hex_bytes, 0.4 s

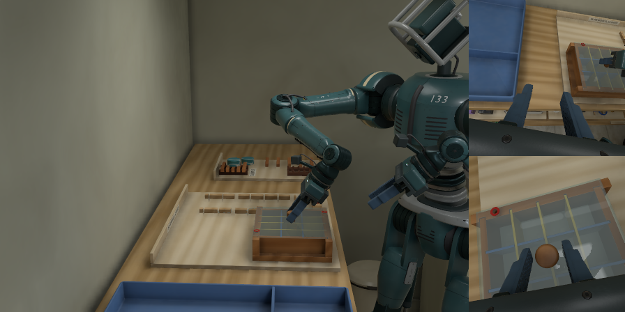R 151 602 1537, -58 81 7, 12 0 99, 43. L 314 462 1265, -74 65 20, 26 0 97, 40. Base. Camera 702, 0 27 96, 100 2 0

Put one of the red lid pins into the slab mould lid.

9458BE6B28D27E56DB9C5800800800800800800A1E800800800
